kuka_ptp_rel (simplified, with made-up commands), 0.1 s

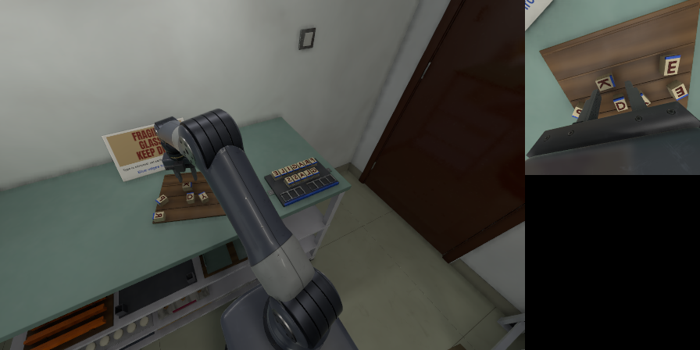R joints -14 55 55 0 71 -149, 632 138 925, 0 0 -100, -30 -95 0, 46. Torso joints 496. Base. Head -26 47. Camera 13 119 1522, 61 -31 -73, -45 -90 0

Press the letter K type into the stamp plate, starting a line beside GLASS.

PTP_REL {A1 -0.20, A2 0.73, A3 -0.58, A4 0.21, A5 -0.08, A6 -0.48}
